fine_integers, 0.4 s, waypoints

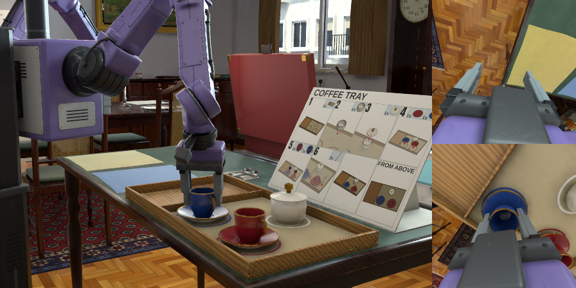R 79 -552 52, 18 10 -98, 50 -87 1, 56. L 460 280 154, 0 0 -100, -26 -97 0, 94. Base. Camera -695 -1225 342, 76 63 -17, 64 -77 0
7933,-55181,5156,-29747,-7973,-3036,5590,46044,27967,15413,31140,-4090,61,9400,0,0,0

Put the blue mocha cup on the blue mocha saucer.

7940,-55189,5143,-29743,-7969,-3034,7390,46044,27968,15419,31138,-4090,63,9400,1,3,4
